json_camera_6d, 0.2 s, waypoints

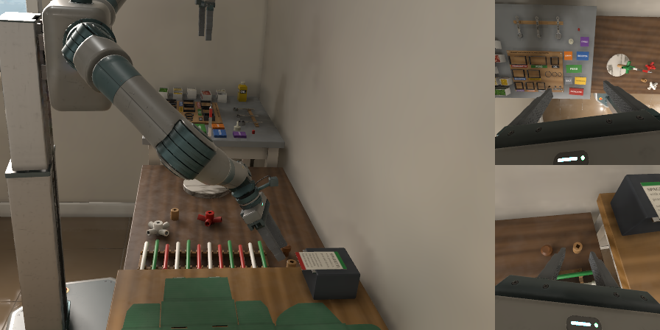R 97 246 1354, 50 83 25, -15 37 -92, 60. L -181 -550 1973, -8 92 38, 30 38 -88, 128. Base. Camera 803, 8 -92 -38
{"right": {"position": [0.097, 0.246, 1.354], "rotation": [0.852, -0.422, -0.311, -0.154, 0.366, -0.918], "gripper": 0.060}, "left": {"position": [-0.181, -0.550, 1.973], "rotation": [0.951, -0.043, 0.305, 0.298, 0.381, -0.875], "gripper": 0.128}, "base": [0.000, 0.000, 0.000]}

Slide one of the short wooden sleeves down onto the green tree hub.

{"right": {"position": [0.099, 0.246, 1.354], "rotation": [0.852, -0.422, -0.311, -0.154, 0.366, -0.918], "gripper": 0.060}, "left": {"position": [-0.181, -0.550, 1.973], "rotation": [0.951, -0.043, 0.305, 0.298, 0.382, -0.875], "gripper": 0.128}, "base": [0.000, 0.000, 0.000]}
